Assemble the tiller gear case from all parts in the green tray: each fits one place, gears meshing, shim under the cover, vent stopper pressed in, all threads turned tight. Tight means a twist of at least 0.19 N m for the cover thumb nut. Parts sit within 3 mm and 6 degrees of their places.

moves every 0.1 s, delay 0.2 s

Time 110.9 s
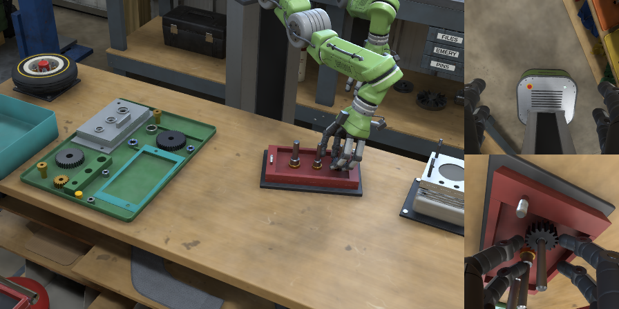C537 R571735557464593489532501405039t518473647i518527647m482527647r482473647e557679633 L615742666500600500416500446126t518574647i518426647m482426647r482574647e606696741

R500475502
R498469502
R492465503501498500500
R483465505501495499500
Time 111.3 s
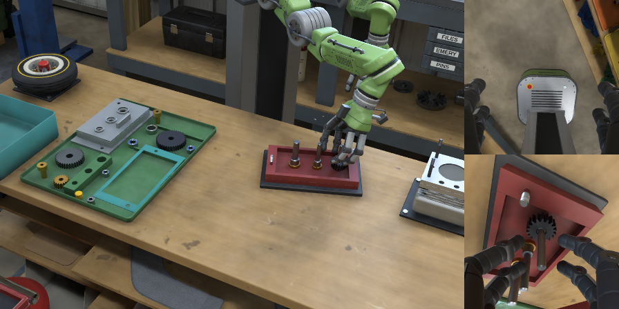C537 R571729557464593488532501405038t518473647i518527647m482527647r482473647e557678633 L615742666500600500416500446126t518574647i518426647m482426647r482574647e606696741

R468476508502490497500
R454490513502485496500t500503500i500497500m500497500r500504500
R446498516503483496500t500502499i500497499m500497499r500504499
R445499517504482497500t500508498i500488497m500488497r500513497
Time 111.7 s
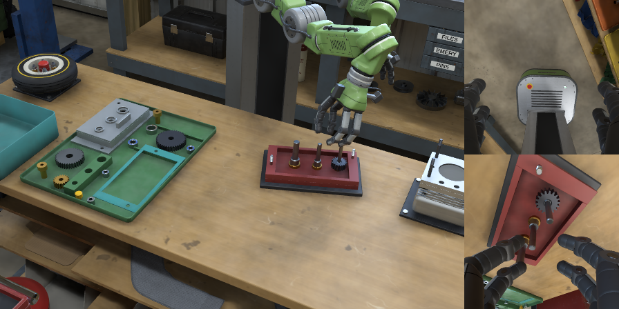C537 R567717558467593487537500407038t518473647i518527647m482527647r482473647e552678635 L615742666500600500416500446126t518574647i518426647m482426647r482574647e606696741

R447499518504482497500t500501500i500499500m500499500r500502500e466510522 Le500501499
R448500520504483497500t500506499i500492498m500491498r500509497
R448500521504483497500t500499501i500503501m500503501r500497501
R448501522505483497500i500502501r500497501
